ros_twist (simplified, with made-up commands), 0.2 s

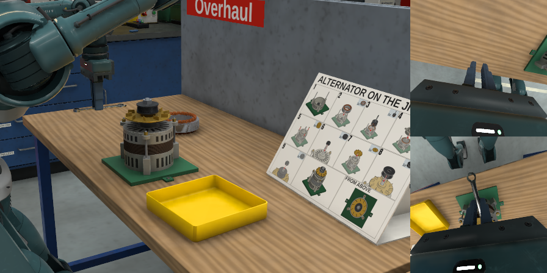R 260 38 189, 0 -1 -100, -4 100 -1, 9. L 331 388 198, 0 0 -100, 7 -100 0, 14. Base. Camera -105 -1289 547, 43 85 -31, 89 -45 1

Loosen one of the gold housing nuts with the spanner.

right_twist: {linear: {x: -0.011, y: 0.170, z: -0.103}, angular: {x: -0.01, y: -0.02, z: -0.58}}
right_gripper: {position: 0.000}
left_twist: {linear: {x: 0.000, y: 0.000, z: 0.000}, angular: {x: 0.00, y: 0.00, z: 0.00}}
left_gripper: {position: 0.014}
cmd_vel: {linear: {x: 0.000, y: 0.000}, angular: {z: 0.00}}
